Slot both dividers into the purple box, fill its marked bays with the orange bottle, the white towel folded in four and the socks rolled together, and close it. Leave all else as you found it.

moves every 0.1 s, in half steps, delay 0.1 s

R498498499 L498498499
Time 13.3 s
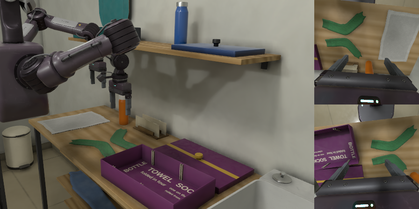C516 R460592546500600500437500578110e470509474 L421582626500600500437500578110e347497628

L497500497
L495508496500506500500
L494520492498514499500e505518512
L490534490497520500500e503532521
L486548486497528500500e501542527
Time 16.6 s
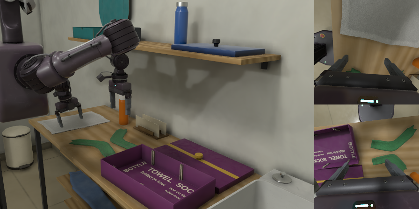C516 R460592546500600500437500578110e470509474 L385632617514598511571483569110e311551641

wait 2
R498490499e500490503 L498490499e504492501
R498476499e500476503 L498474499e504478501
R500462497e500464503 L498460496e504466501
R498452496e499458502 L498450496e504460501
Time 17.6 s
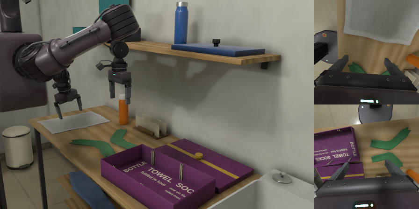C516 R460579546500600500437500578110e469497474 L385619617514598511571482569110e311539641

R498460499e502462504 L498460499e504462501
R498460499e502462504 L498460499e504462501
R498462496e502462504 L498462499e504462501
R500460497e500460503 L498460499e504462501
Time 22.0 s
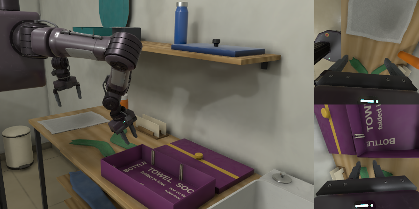C516 R472623539533591527430542443036e472518459 L384603619514598511571482569110e310523643

B515545501
B517552501
B518556501
B519558500
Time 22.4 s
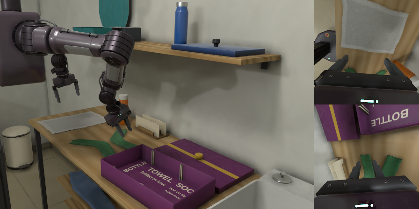C516 R464622561533591527430542443036e466518478 L375604641514598511570483569110e302522661

B518557500
B517555500
B516550501
B514543501
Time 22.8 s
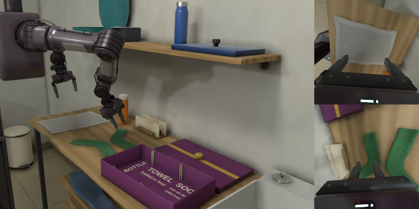C516 R454622585533591527430542443036e456518502 L366604665514598511570483569110e293523686

B511533501
B508523500
B504511500
hold
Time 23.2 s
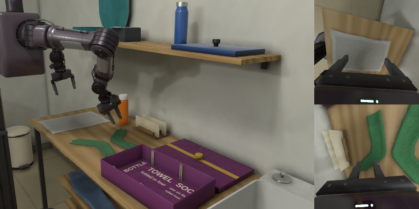C516 R449622599533591526430542442036e450518518 L360604679514598511570483569110e287523701

hold
hold
R497498503500498500500
hold
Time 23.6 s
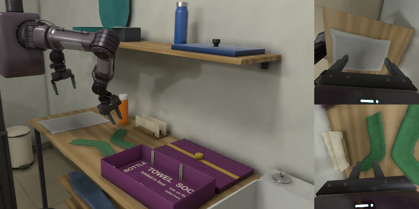C516 R450622598533591527430542443036e450518518 L361603677514598511570482569110e286522701

hold
hold
hold
hold
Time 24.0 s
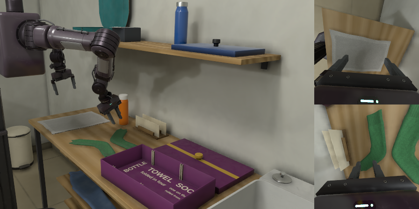C516 R449622599532591527430542442036e450518518 L361604678514598511570483569110e286522702

hold
Re497512495
Re493524484
Re488534477
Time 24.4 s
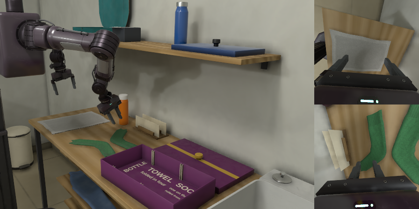C516 R449622599532591527430542442036e450519518 L361604678514598511570483569110e286523702

Re485538477
Re485536480
Re486534483
Re484532484
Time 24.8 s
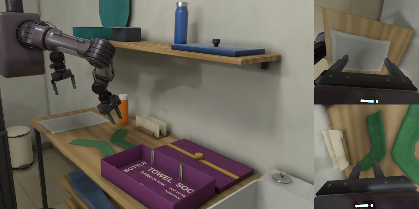C516 R449622599532591527430542442036e446526512 L361604678514598511570483569110e286523702

Re484532484
Re483532489
Re483532489
Re483530489
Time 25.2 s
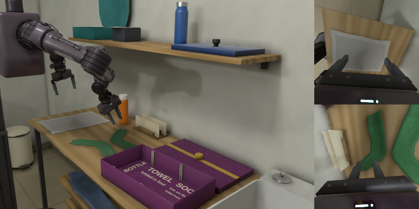C516 R449622599532591527430542442036e443533509 L361604678514598511570483569110e286523702

Re482532490
Re479534491
Re479534491
Re478534492
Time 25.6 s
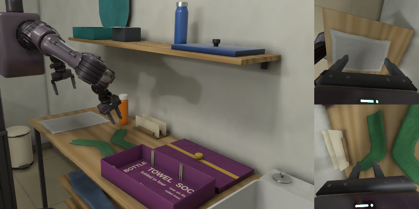C516 R449622599532591527430542442036e439540506 L361604678514598511570483569110e286523702

Re474538491
Re471540494
Re470540496
R499498502e467544496
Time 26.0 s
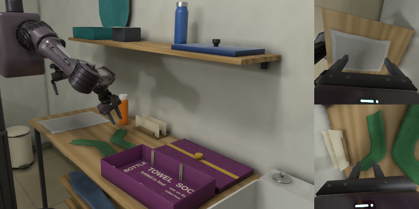C516 R449622599532591527430542442036e433547503 L361604678514598511570483569110e286523702

Re463546498
Re456550500
Re452552502
Re448554506
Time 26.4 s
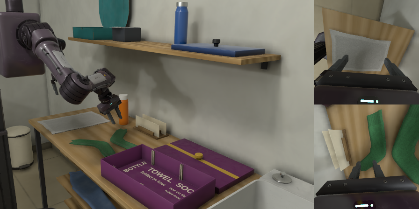C516 R449622599532591527430542442036e425557502 L361604678514598511570483569110e286522702

Re443554510
Re438554516
Re434552521
Re433550525
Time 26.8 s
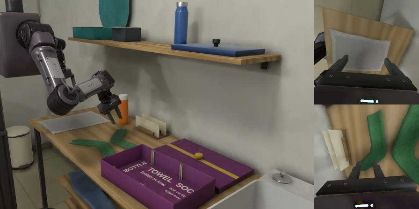C516 R449622599532591527430542442036e412568504 L361604678514598511570483569110e286522702

R500498497e449536520
Re478516511
hold
hold
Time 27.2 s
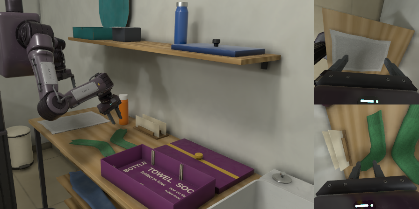C516 R449622599532591527430542442036e401576508 L361604678514598511570483569110e286523702

hold
Re480514512
Re453528526
Re439532533
Re439528533
